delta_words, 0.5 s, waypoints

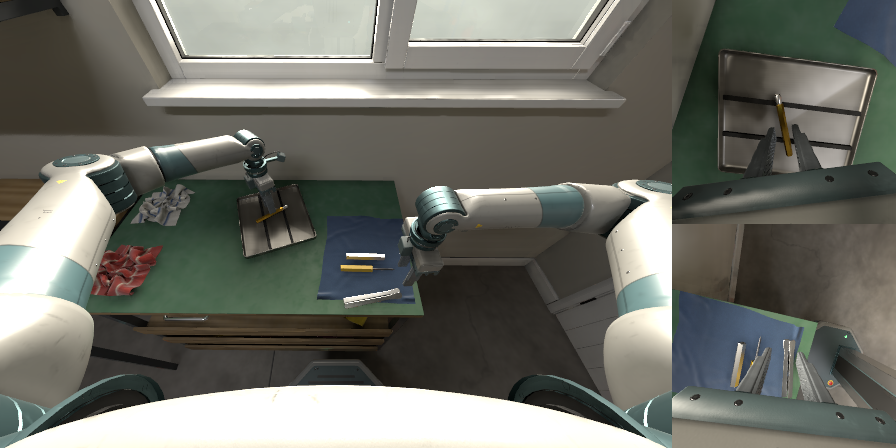R 191 567 270, 1 100 0, 7 0 -100, 46. L -250 629 569, 0 100 0, 58 0 -82, 30. Base. Head 0 52. Camera 689, 0 79 61, 100 0 0

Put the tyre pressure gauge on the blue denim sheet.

R left 79 down 72 near 27 ccw 5 L right 0 B500500500 E501500
